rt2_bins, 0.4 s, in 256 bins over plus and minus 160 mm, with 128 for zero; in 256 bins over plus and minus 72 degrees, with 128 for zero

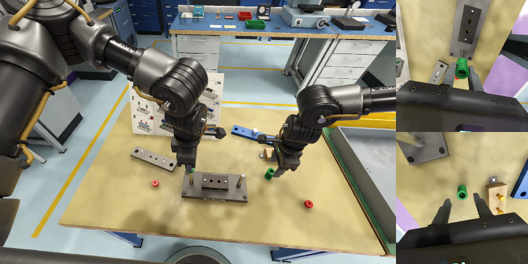R 454 -252 85, 0 0 -100, 100 0 0, 53. L 395 52 170, 0 0 -100, -100 0 0, 28. Base. Camera 128 6 629, 66 5 -75, 8 -100 0

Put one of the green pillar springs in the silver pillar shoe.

0 128 128 128 128 128 128 132 128 128 120 128 128 128 255 128 128 128
